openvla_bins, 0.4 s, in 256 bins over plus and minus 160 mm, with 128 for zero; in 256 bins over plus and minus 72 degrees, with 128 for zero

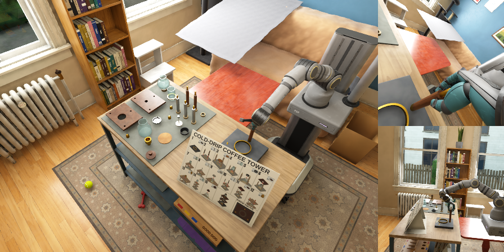R 352 4 1201, 0 65 76, 40 -70 60, 13, tips 13 25 104, 18 52 105, 3 49 105. Base. Camera 1063, -1 -66 -75

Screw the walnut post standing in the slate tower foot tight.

128 128 128 128 128 128 66 126 116 131 129 137 130 128 136 130 128 128 128
